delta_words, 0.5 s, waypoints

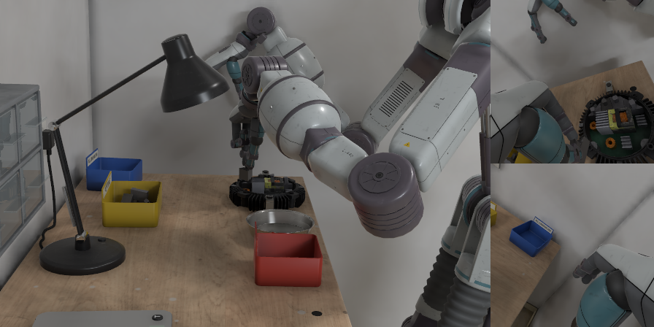R -65 359 1996, 0 100 0, -100 0 -1, 119, tips 21 -14 152, 30 130 154, 6 130 155. L 17 437 1626, 1 100 0, 45 0 -89, 0, tips 21 -43 154, 24 -72 155, 9 -55 79. Base. Camera 567, 1 27 96, 100 -3 0

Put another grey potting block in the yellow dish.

R right 0 L left 76 near 32 ccw 33 close 1t504486496i502513496m500500500 B500500500
